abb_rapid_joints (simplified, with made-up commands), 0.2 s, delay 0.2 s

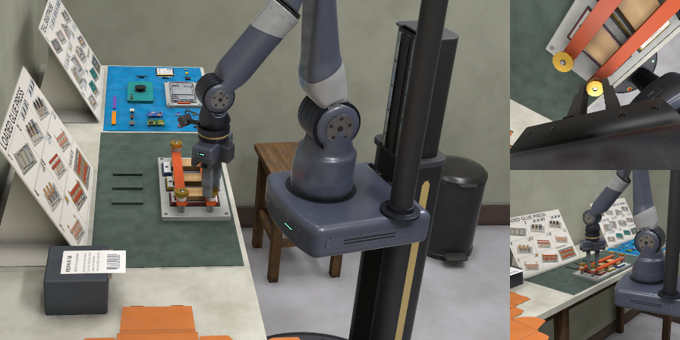R joints 2 17 124 0 40 -137, 326 -9 69, -1 0 -100, -70 -72 1, 27. Torso joints 513. Base. Camera 871 1489 900, -36 -82 -44, -93 36 7
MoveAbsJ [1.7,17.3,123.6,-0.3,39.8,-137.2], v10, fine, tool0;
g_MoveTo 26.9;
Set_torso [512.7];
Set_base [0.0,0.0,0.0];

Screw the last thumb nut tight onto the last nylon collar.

MoveAbsJ [1.5,17.5,123.5,-0.4,39.7,-82.9], v10, fine, tool0;
g_MoveTo 15.9;
Set_base [0.0,0.1,0.0];
